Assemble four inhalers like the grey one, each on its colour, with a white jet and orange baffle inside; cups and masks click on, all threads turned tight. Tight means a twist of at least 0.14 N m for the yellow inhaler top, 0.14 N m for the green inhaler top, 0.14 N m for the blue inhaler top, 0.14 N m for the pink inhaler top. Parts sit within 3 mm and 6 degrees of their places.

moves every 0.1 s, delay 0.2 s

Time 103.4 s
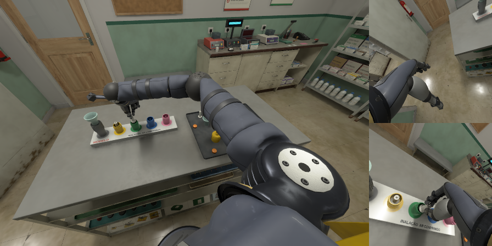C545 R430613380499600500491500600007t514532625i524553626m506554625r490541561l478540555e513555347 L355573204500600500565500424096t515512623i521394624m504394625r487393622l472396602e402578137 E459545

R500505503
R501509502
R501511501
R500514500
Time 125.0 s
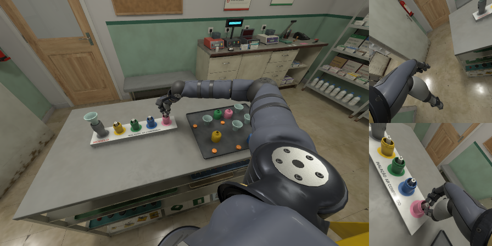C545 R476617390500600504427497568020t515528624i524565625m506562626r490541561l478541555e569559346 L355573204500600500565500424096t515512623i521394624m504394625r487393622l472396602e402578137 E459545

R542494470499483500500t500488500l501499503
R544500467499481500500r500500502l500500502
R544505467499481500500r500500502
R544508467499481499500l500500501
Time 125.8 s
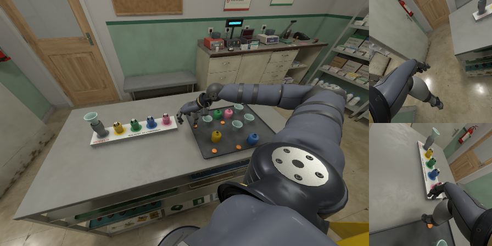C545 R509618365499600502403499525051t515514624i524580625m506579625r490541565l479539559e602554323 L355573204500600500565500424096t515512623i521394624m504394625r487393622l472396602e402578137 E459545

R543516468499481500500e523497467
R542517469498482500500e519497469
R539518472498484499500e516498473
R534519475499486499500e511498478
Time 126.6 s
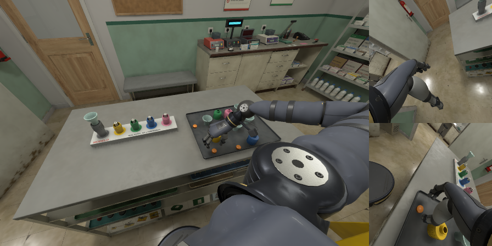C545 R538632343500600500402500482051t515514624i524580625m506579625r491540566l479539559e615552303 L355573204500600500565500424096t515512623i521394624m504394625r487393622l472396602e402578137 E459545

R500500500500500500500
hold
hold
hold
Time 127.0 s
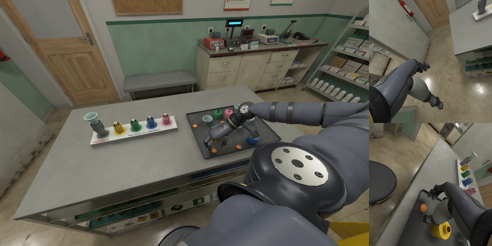C545 R539632342500600500402500482051t515514624i524580625m506579625r491540566l479539559e615552302 L355573204500600500565500424096t515512623i521394624m504394625r487393622l472396602e402578137 E459545

R500508501t500504500i500496500m500496500
R500516500t500505500i500495500
R500518500t500505500m500495500
R500515500t500504500i500495500m500496500
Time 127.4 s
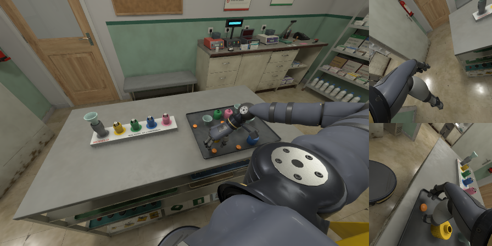C545 R539636343500600500402500482046t515516624i524577625m506577625r491540566l479539559e615552304 L355573204500600500565500424096t515512623i521394624m504394625r487393622l472396602e402578137 E459545

R500513500t500504500i500495500m500496500
R500510500t500504500i500495500m500496500
Rt499504500i500495500m500496500
R500501500t499504500i500495500m500496500
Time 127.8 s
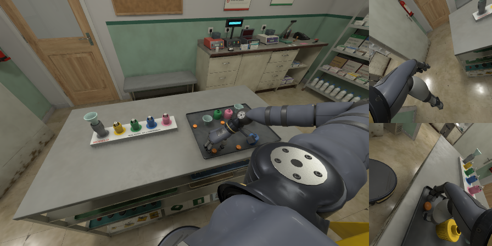C545 R539642343500600500402500482035t516521624i524571625m506571625r491540566l479539559e613552307 L355573204500600500565500424096t515512623i521394624m504394625r487393622l472396602e402578137 E459545

Rt500505500i500495500m500496500
Rt500505500i500495500m500496500
Rt500505500i500495500m500496500
Rt500506500i500495500m500496500
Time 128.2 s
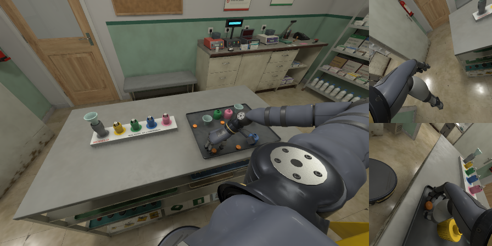C545 R539642343500600500402500482027t515525625i524565625m506567625r491540566l479539559e613552307 L355573204500600500565500424096t515512623i521394624m504394625r487393622l472396602e402578137 E459545

Rt500506500i500495500m500496500
Rt500506499i500495500m500496500
Rt500503499i499499500m500499500
Rt501506498i499498499m500498499r500500499l500500499
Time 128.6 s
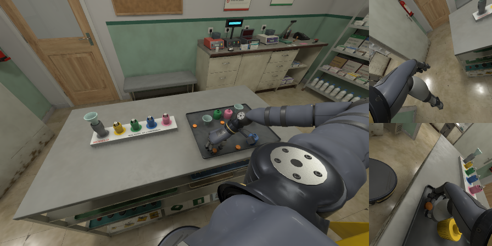C545 R539642343500600500402500482019t514528625i525560626m506563626r491540566l479539559e613552307 L355573204500600500565500424096t515512623i521394624m504394625r487393622l472396602e402578137 E459545

Ri499499499r500500497l500500497
hold
Rr500500497
R495495501500501500500l501501498
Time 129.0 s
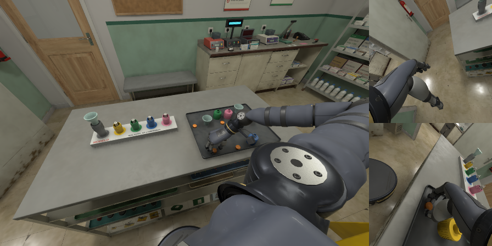C545 R539642343500600500402500482019t515529624i524561625m506564625r491540564l478539557e613552307 L355573204500600500565500424096t515512623i521394624m504394625r487393622l472396602e402578137 E459545

R486485503500503500500
R473478506500507500500r499501498
R460477509500510500500
R452479511500512500500
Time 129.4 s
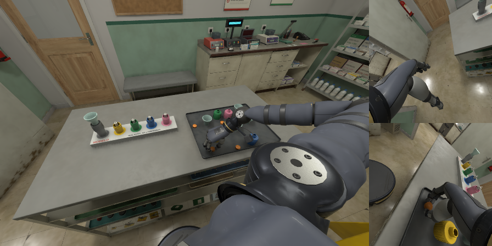C545 R531635345500600500401500489019t515529624i524561625m506564625r490540561l479540555e612552308 L355573204500600500565500424096t515512623i521394624m504394625r487393622l472396602e402578137 E459545

R448482513500513500500
R448485513500513500500
R448486512500514501500
R448487512500514501500
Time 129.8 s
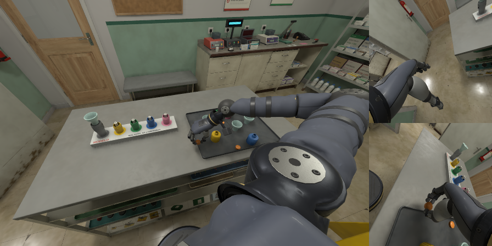C545 R509628350501600500400501507019t515529624i524561625m506564625r490541561l479540555e604554321 L355573204500600500565500424096t515512623i521394624m504394625r487393622l472396602e402578137 E459545

R447487512500514501500
R447488512500514500500e460504534
R447489512500514500500
R448489513501514500500
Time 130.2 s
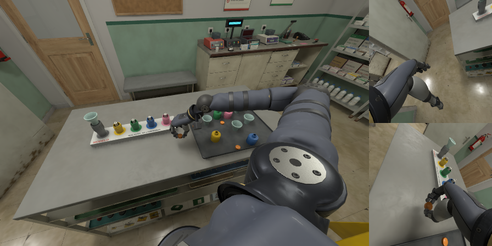C545 R489623354500600499403500525019t515529624i524561625m506564625r490541561l479540555e589557335 L355573204500600500565500424096t515512623i521394624m504394625r487393622l472396602e402578137 E459545

R448490512501514500500t499504499
R447491512500513501500
R447492512500513501500
R447492512500514500500e445498515
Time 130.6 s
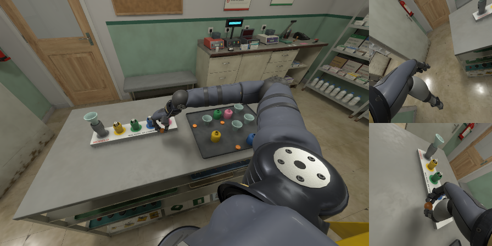C545 R466619360500600500410500543019t514529624i524561625m506564625r490541561l479540555e568558347 L355573204500600500565500424096t515512623i521394624m504394625r487393622l472396602e402578137 E459545

R447492512500514500500
R447493512501514500500
R447494512501514500500
R447495512500513500500
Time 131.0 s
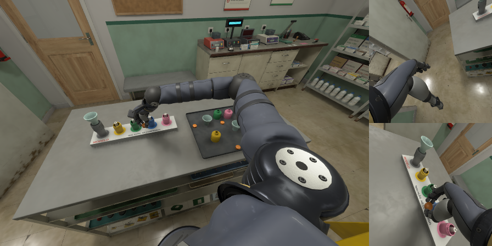C545 R444616365500600500421500561019t514529624i524561625m506564625r490541561l479540555e544558352 L355572204500600500565500424096t515512623i521394624m504394625r487393622l472396602e402578137 E459545

R447496512500513501500
R449497512501513501500e442500488
R453500511501512500500e444499484
R463502509501510500500e454500484
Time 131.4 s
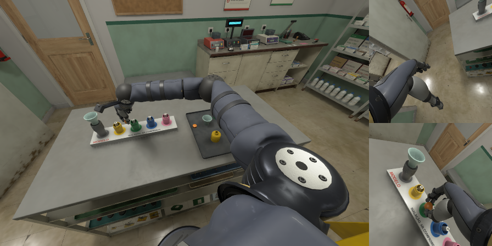C545 R421614371500600499434500575019t514529624i524561625m506564625r490541561l479540555e518559349 L355573204500600500565500424096t515512623i521394624m504394625r487393622l472396602e402578137 E459545

R476505506501506500500t501504499
R488504504500503501500
R495503502500502501500
R498501502
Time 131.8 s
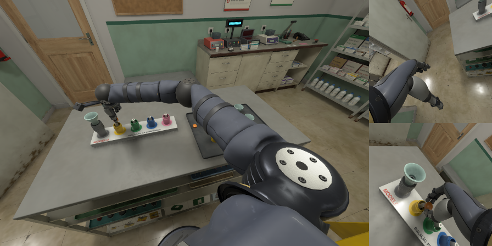C545 R409615373500600500442500581019t514529624i524561625m506564625r490541561l479540555e504559344 L355573204500600500565500424096t515512623i521394624m504394625r487393622l472396602e403578137 E459545

hold
R500500500
hold
hold
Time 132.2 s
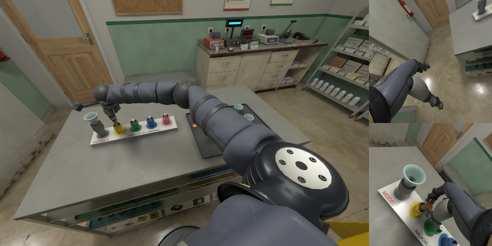C545 R408615374500600500443500582019t515529624i524561625m506564625r490541561l479540555e503560343 L355573204500600500565500424096t515512623i521394624m504394625r487393622l472396602e402578137 E459545

hold
hold
R499502500
R498504499
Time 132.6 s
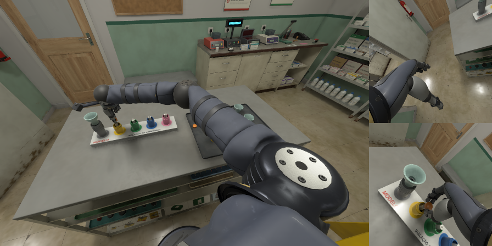C545 R408615374500600500443500582019t515529624i524561625m506564625r490541561l479540555e503560343 L355573204500600500565500424096t515512623i521394624m504394625r487393622l472396602e402578137 E459545

R498505499
R500505500
R501505500
R501505500
